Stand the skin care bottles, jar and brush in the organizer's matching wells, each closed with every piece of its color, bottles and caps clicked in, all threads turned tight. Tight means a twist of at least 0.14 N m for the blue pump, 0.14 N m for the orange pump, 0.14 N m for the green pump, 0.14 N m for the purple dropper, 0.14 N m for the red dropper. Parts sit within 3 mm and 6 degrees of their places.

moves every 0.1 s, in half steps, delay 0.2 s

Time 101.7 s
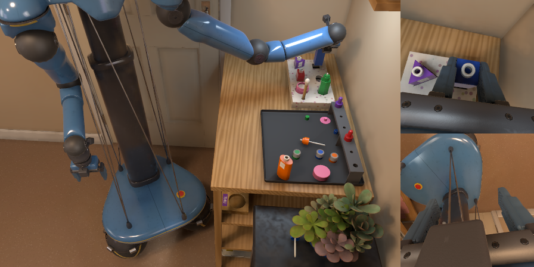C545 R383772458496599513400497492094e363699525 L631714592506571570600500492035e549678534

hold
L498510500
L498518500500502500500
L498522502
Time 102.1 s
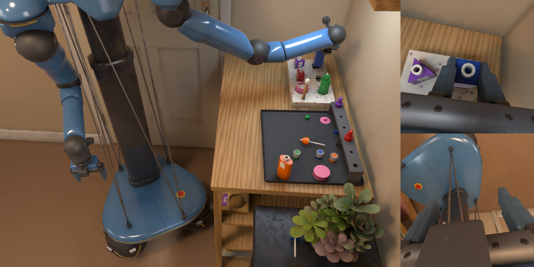C545 R383772458496599513400497492094e363699525 L631715592506571570600499492035e549679534

L498520500
L500522500
L500522498
L500522498498500500500
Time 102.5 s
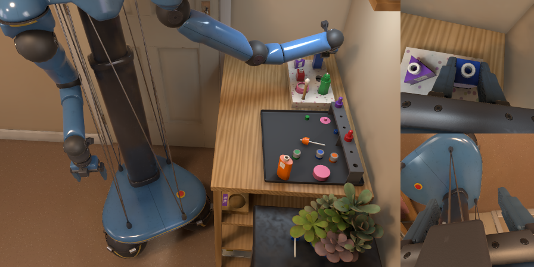C545 R383772458496599513400497492094e363699525 L630720592507571570600500491036e548680534

L500526498494500502500
L498534498492500504500
L498546498490500504500
L498546496
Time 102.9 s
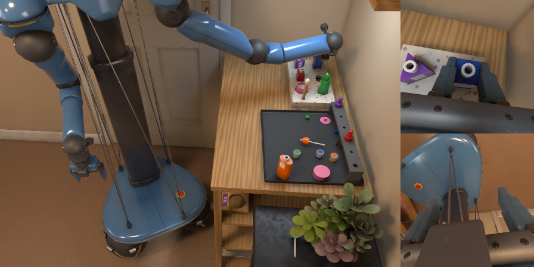C545 R383772458496599514400497492094e363699525 L630722592507571570600499491036e549679534

L498546496
hold
hold
L498534498494500504500
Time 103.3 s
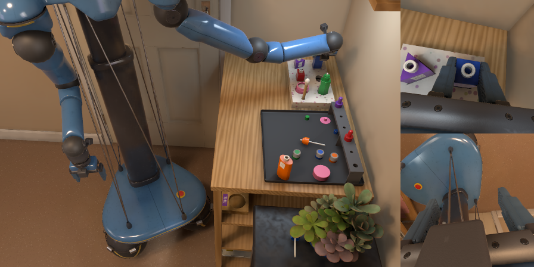C545 R382773458497599514400498492094e363699525 L630723592507571570600499491036e549677535

L498524498496500502500
L498516498498500502500
L500508498500500502510
L500506498500500500508
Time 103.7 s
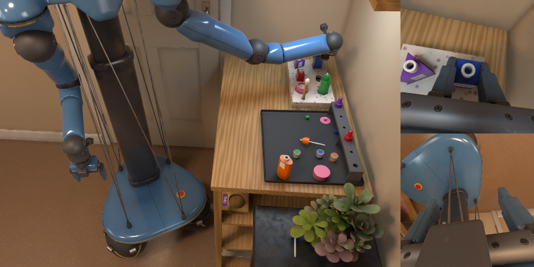C545 R383772458496599513400497492094e363699525 L630723592507571570600499491036e548679534

hold
hold
L500498500
L498488492
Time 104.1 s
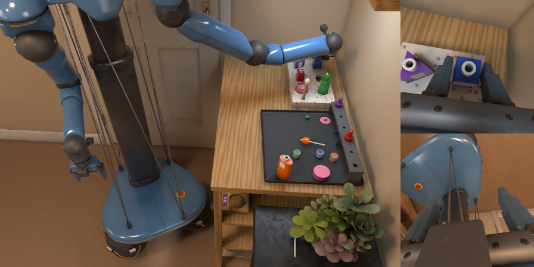C545 R383772458496599513400497493094e363699525 L630724592507572570600499491044e548680534

L497476480
L495464468498500496500
L496454456496498492500
L491448436487494483500
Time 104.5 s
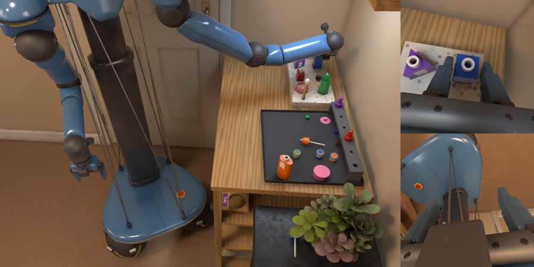C545 R383772458496599513400497492094e363699525 L630720589507572569600499491044e548681533

L484444415477492473500
L472448397465488467500
L461456382452484462500
L453470374440482461500
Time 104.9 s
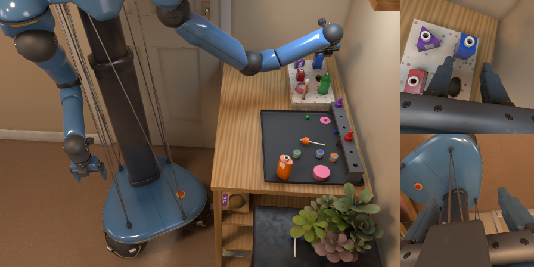C545 R383772458496599513400497492094e363699525 L627708573517578560598482497044e543687528

L449482370433482465500
L444490368429482471500
L441496369425484475500
L437498369425484481500
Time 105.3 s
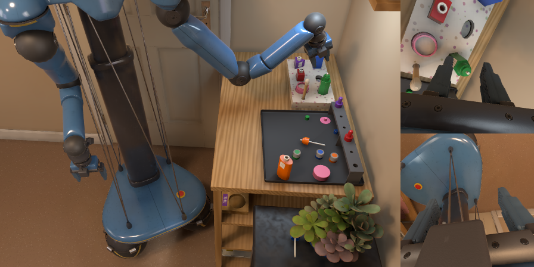C545 R383772458496599513400497492094e363699525 L614702541537591518587459528044e531698524

L436498367426486489500
L434496367432490493500
L433496371440492497500
L433498373456494504500
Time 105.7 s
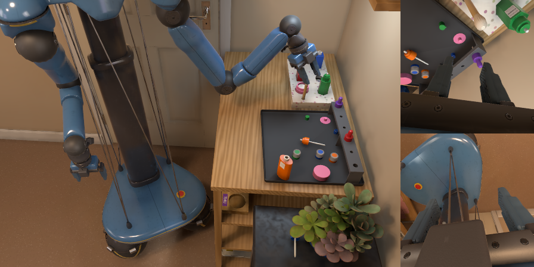C545 R383772458496599513400497492094e363699525 L600701512547584474579473555044e516708522

L431498377472498507500
L431498379486500507500
L431500379492500510500
L433504379495500512500
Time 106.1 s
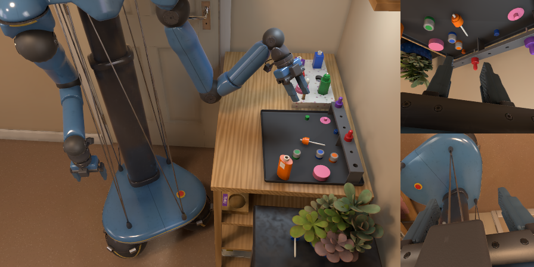C545 R383772458496599513400497492094e363699525 L586700488546578457578488562044e505712518

L435510381499500512500
L439520381501502512500
L449530386503502514500
L468544405505500514500
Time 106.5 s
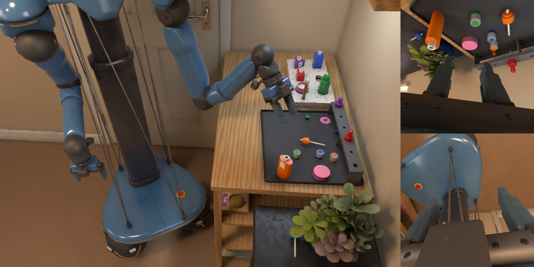C545 R383772458496599513400497492094e363699525 L569702458538582457578496562044e498713508

L487552427505500512500
L502546454
L509534478502500504500
L506520494
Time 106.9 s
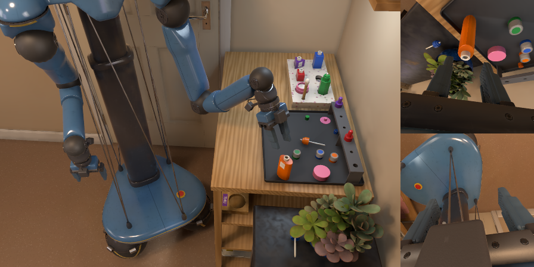C545 R383772458496599513400497492094e363699525 L564711443532586460579500562044e498713503

hold
hold
hold
L506514494
L510532488500500498500
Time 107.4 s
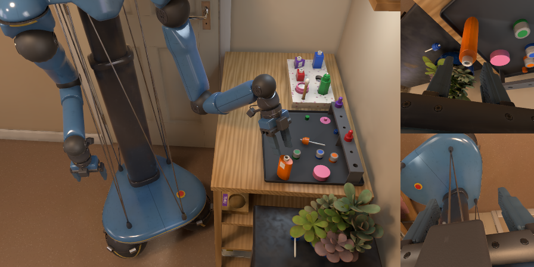C545 R383772458496599513400497492094e363699525 L566715441530587461578501562044e497713503

L513538485
L513536483
L513532485
L510526488500498500479
